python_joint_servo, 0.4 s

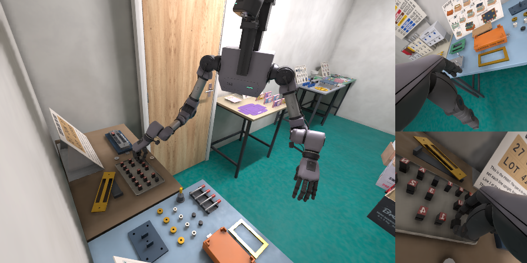R joints 4 16 83 -11 -61 48, 488 -452 32, 0 0 -100, 74 -68 0, 5, tips 15 32 124, 22 60 126, 5 43 74, -11 40 66, -27 37 60. L joints 3 30 117 25 -80 13, 487 386 198, 0 0 -100, -100 0 0, 96, tips 15 12 123, 26 -105 124, 5 -106 125, -16 -106 122, -40 -102 103. Torso joints 594. Base. Camera 1214 162 795, -81 -29 -51, -38 92 8
right.servo_j([0.076, 0.281, 1.456, -0.185, -1.070, 0.841])
right.gripper.move(0.005)
right.move_thumb(0.015, 0.032, 0.124)
right.move_index(0.022, 0.060, 0.126)
right.move_middle(0.005, 0.043, 0.074)
right.move_ring(-0.011, 0.040, 0.066)
right.move_little(-0.027, 0.037, 0.060)
left.servo_j([0.058, 0.528, 2.036, 0.439, -1.397, 0.232])
left.gripper.move(0.096)
left.move_thumb(0.015, 0.012, 0.123)
left.move_index(0.026, -0.105, 0.124)
left.move_middle(0.005, -0.106, 0.125)
left.move_ring(-0.016, -0.106, 0.122)
left.move_little(-0.040, -0.102, 0.103)
torso.move(0.594)
base.move(0.000, 0.000, 0.000)

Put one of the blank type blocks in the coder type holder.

right.servo_j([0.071, 0.305, 1.543, -0.154, -1.151, 0.826])
right.gripper.move(0.000)
right.move_thumb(0.016, 0.041, 0.122)
right.move_index(0.021, 0.050, 0.123)
right.move_middle(0.005, 0.043, 0.071)
right.move_ring(-0.011, 0.040, 0.063)
right.move_little(-0.027, 0.037, 0.056)
left.servo_j([0.058, 0.527, 2.036, 0.439, -1.397, 0.232])
